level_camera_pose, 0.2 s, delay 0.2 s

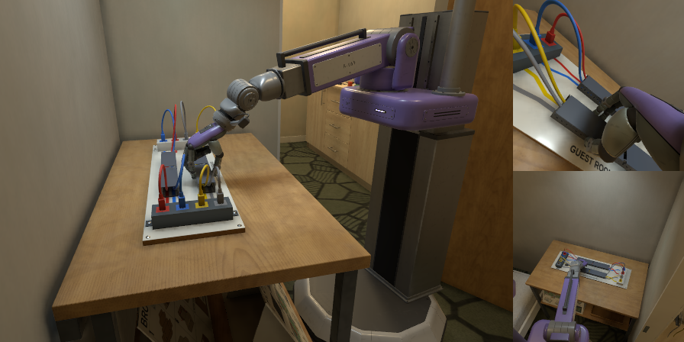R -145 320 853, -3 100 0, -97 -3 -24, 37, tips 15 18 122, 24 71 123, 6 71 123, -8 29 64, -17 31 57. Base. Camera 349, 0 35 94, 100 0 0
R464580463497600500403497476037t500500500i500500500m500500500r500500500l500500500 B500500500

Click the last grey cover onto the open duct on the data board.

R464581463498600500403498476024t500505499i500498500m500498499l501500502
